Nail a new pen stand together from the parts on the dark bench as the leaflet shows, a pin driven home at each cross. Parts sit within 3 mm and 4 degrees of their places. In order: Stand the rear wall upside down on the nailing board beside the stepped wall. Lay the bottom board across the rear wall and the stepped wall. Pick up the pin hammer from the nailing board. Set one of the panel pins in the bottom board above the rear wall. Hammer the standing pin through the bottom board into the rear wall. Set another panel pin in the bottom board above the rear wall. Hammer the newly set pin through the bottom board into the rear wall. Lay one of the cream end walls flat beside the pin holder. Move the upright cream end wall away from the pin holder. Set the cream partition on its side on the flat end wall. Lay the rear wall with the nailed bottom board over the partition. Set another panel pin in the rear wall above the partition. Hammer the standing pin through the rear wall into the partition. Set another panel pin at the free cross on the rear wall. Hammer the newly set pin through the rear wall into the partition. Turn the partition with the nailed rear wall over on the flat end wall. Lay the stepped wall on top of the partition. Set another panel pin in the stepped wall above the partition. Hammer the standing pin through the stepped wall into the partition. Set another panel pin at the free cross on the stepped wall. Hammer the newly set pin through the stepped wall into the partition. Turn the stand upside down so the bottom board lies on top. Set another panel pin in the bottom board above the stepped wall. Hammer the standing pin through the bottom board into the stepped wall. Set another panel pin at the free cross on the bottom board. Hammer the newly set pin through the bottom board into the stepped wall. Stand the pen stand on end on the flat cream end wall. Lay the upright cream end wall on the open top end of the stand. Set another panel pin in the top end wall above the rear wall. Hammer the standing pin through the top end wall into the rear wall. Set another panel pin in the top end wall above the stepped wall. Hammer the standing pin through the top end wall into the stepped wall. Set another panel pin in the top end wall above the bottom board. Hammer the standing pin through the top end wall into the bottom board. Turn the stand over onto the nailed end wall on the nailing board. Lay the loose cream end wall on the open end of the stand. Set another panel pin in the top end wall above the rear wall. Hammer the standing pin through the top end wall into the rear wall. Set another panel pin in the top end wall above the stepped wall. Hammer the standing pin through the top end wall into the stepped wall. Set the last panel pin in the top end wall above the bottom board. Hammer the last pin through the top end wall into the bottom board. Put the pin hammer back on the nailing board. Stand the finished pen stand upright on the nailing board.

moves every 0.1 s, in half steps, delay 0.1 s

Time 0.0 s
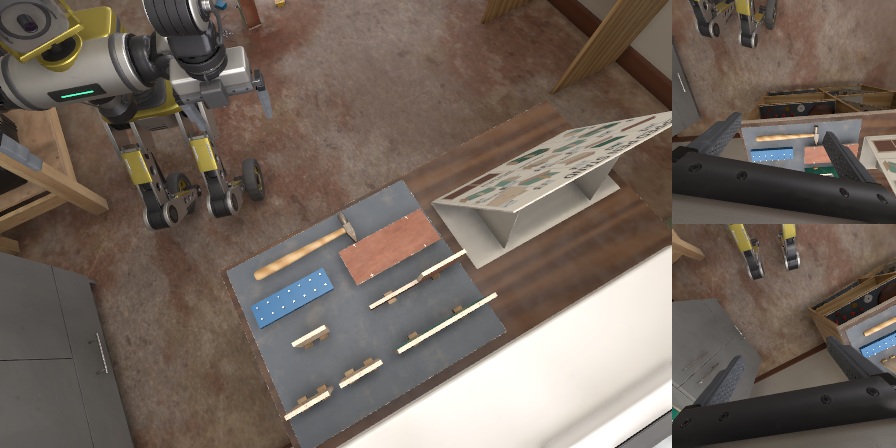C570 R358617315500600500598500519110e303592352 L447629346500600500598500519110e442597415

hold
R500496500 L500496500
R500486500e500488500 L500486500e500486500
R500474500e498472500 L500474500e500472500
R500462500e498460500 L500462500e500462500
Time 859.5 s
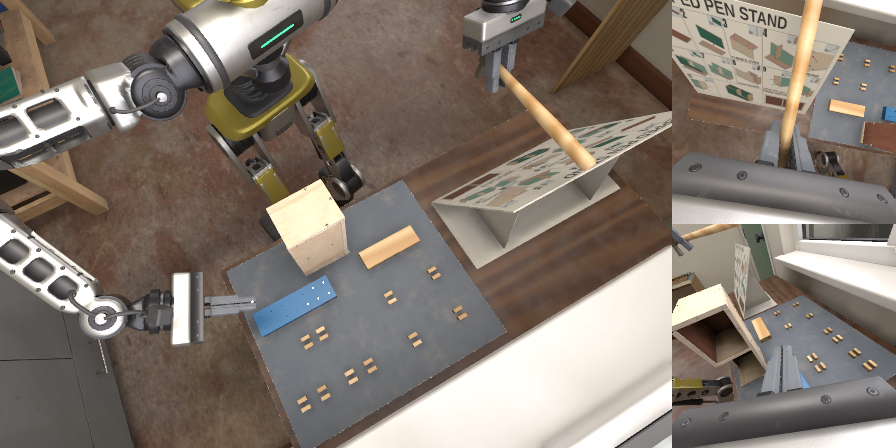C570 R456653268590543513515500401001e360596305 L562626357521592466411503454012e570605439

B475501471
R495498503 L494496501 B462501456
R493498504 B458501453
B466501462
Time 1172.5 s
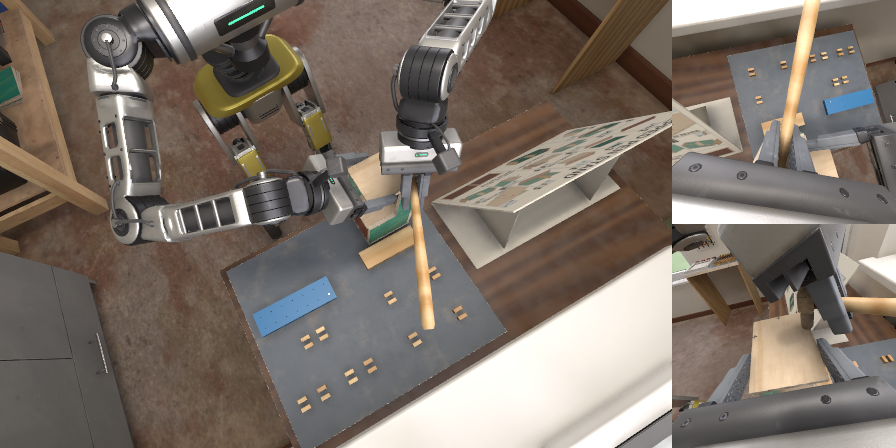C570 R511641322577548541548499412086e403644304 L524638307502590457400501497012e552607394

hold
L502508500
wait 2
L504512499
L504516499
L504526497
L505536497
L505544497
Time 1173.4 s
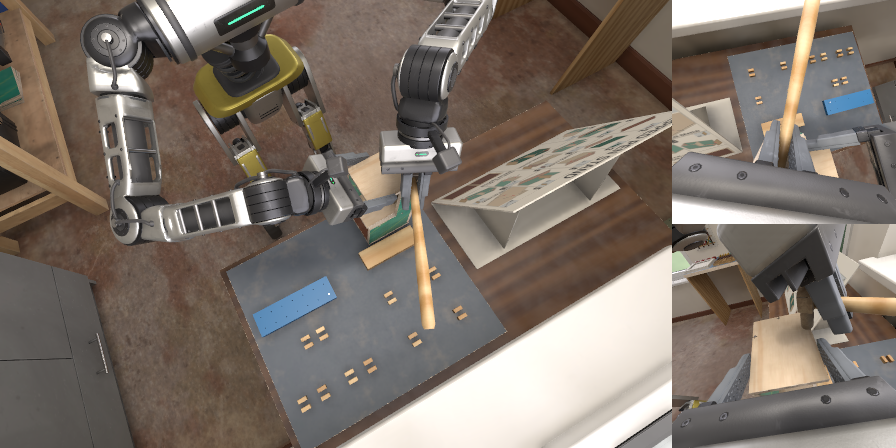C570 R511641322577548541548499412086e403644304 L524638307502590456400501497012e552607394

L507550496
hold
L507550494
L507550494
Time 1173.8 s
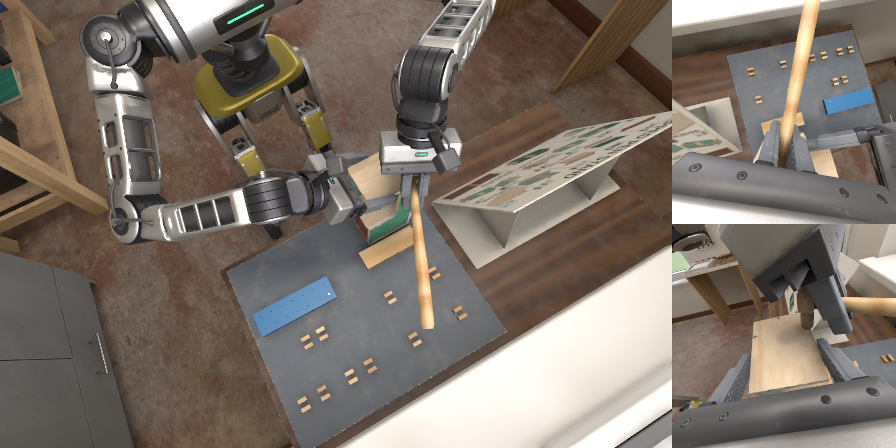C570 R511641323577548541548499412086e403644305 L524638307502590457400501498012e552607394

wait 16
L507548494
L507538496
L505526497
L504516497
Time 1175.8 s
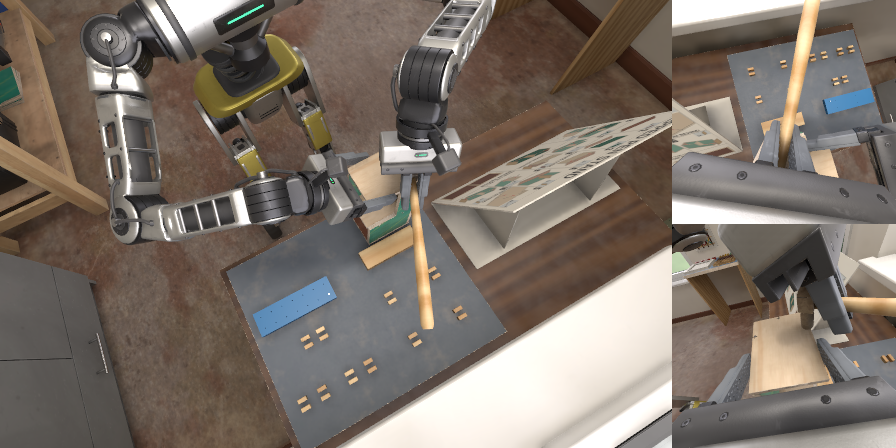C570 R511641323577548541548499412086e403644305 L524638307502590457400501498012e552607394

L502510500
L502508500
hold
hold
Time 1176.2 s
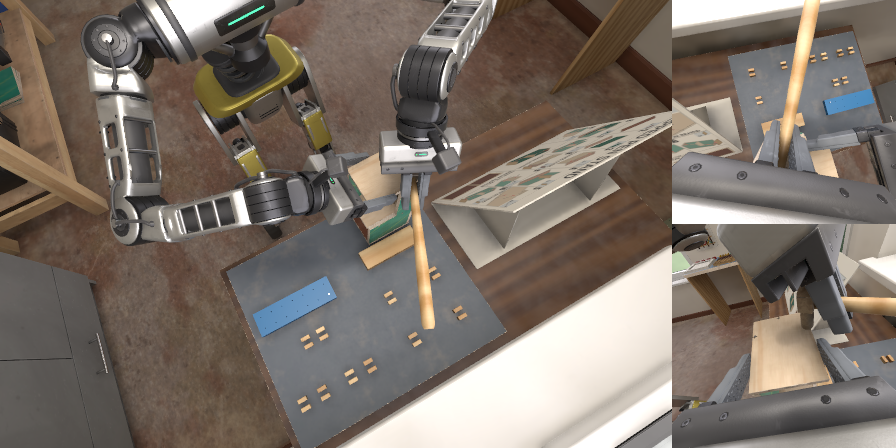C570 R511641322577548541548499412086e403644304 L524637307502590456400501497012e552607394

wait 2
R500504500502500502514 L502494500
L502478500
L500454498
L500442500
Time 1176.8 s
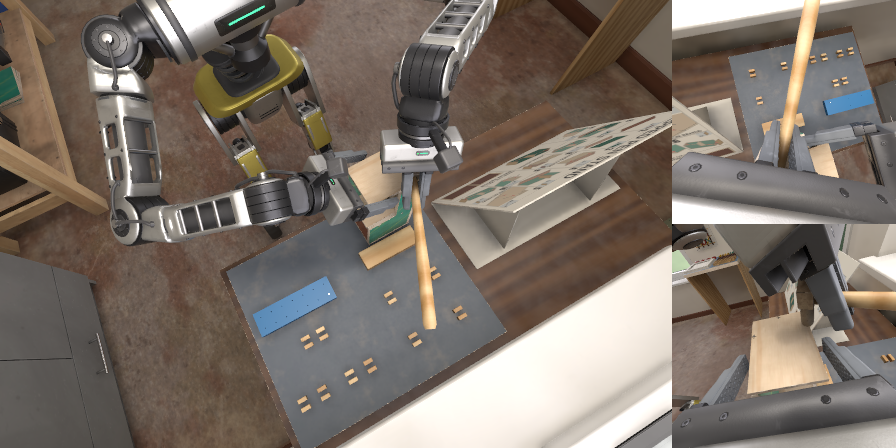C570 R511642322577548541548499412100e403644304 L524636307502590456400501497012e552606394

L500450500
R498500498 L498464500
R479494488 L500482500
R456490476 L501492504
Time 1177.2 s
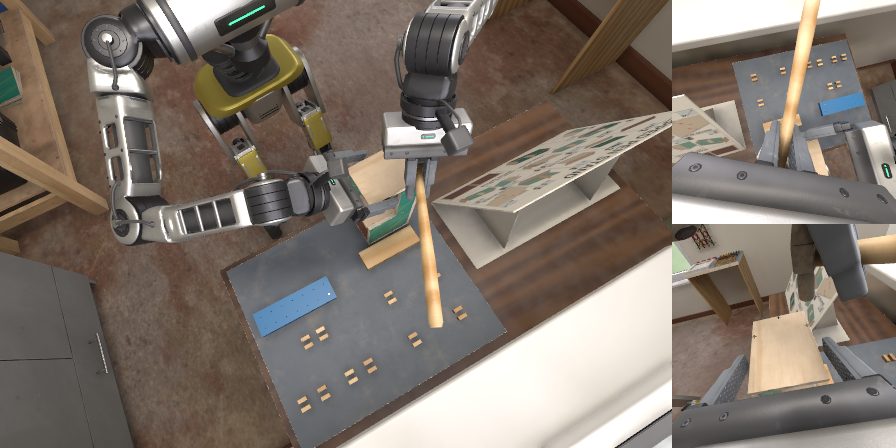C570 R511642322577548542548500412100e403644304 L524626307502590456400501497012e550601393

R435490462 L506494527
R422496448500504500460 L510488551
R423498430502512500460 L512484561
R432500414504522497460 L511486555500500502500
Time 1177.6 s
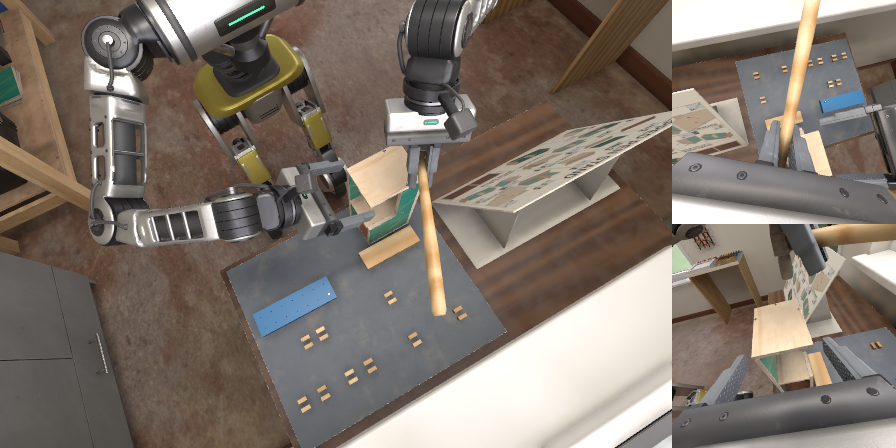C570 R498640314578548541547500412092e391643304 L525624312502590456400501497012e553601397

R437500402503528495460 L507492533
R439502398501532496460 L502498512
R439504398501532496488
R441512402502532498500
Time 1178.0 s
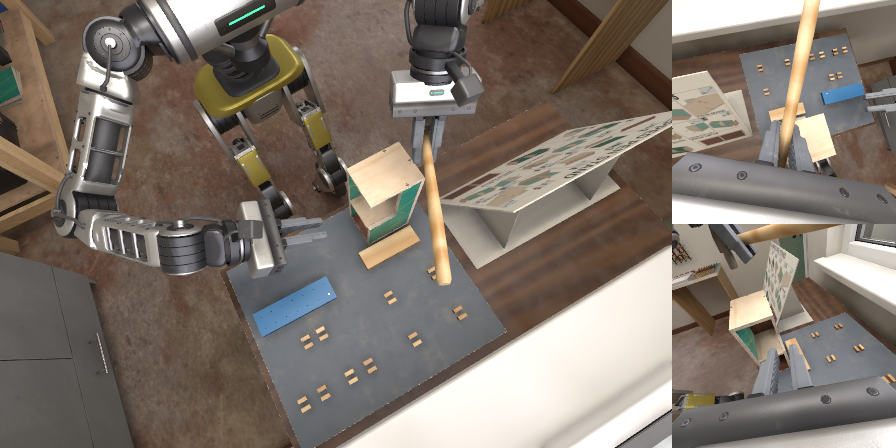C570 R484640295585545526529500404015e376641307 L527622320501590456400500497012e556601403

R455540419502526498500
R470574443502518498500
R488600472502510498500
R501610496
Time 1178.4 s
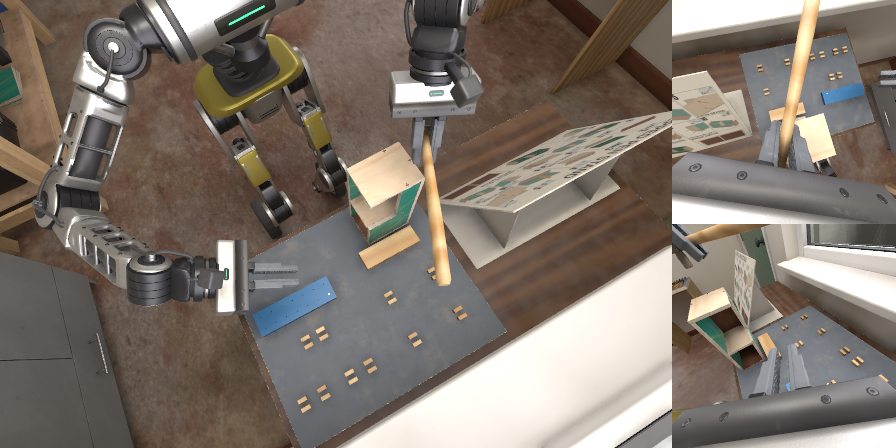C570 R474648277590543510510501401012e367642311 L527622319501590456400500497012e556601403

R509614506
R510614508
R508612509
R508606509
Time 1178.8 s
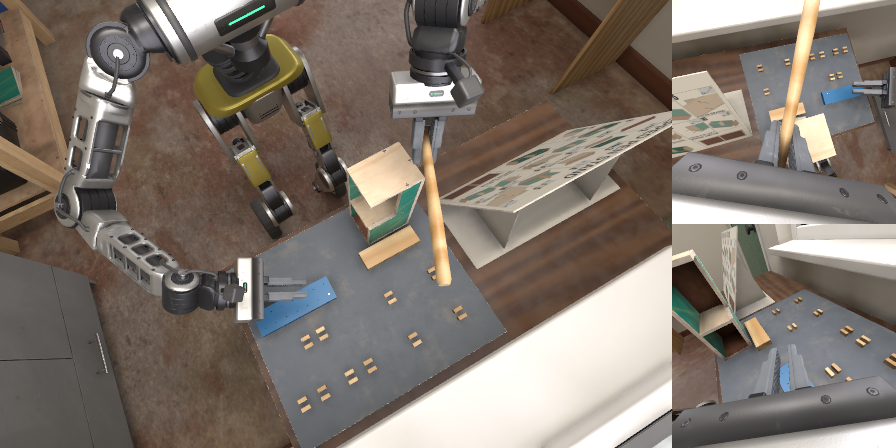C570 R475672277590543509509501400012e368651316 L527622319501590456400500497012e556601403

R507584505
R505558503
R502530502
hold
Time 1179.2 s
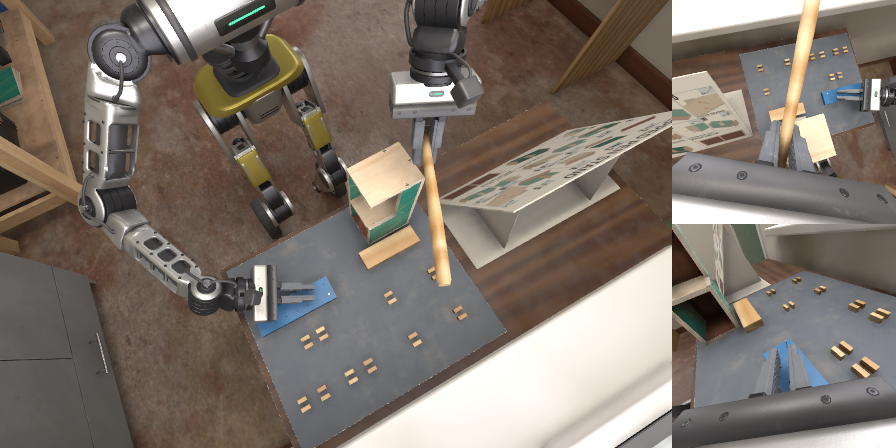C570 R477690278590543509509501400012e372659320 L527622319501590456400500497012e556601403

hold
hold
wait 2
R498498500
hold
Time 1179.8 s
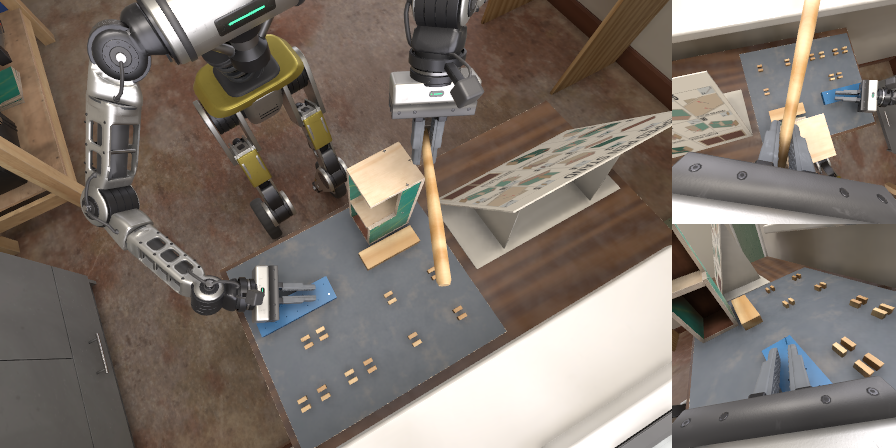C570 R477691278590543508509501400012e373659320 L527622319501590456400500497012e556601403

hold
hold
R518504500499502506500
R536508499499502515500
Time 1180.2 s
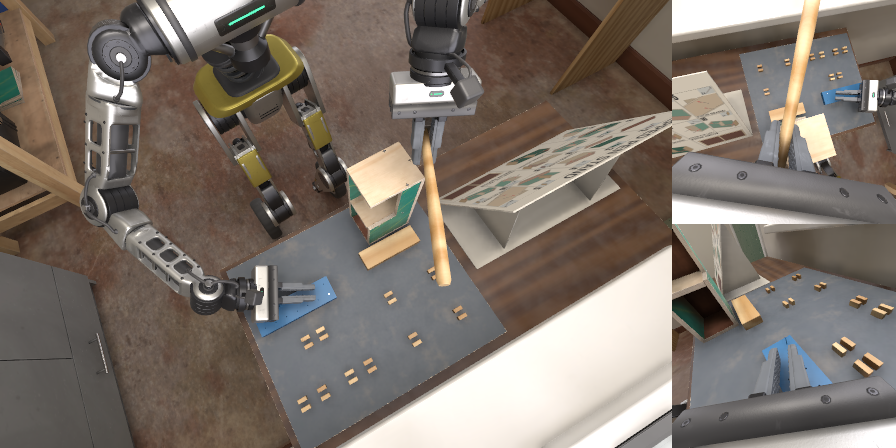C570 R477691278590543508508501400012e372659320 L527622319501590456400500497012e556601403

R542508498497500517500
R535510499499500515500
R520508500500500508500
hold
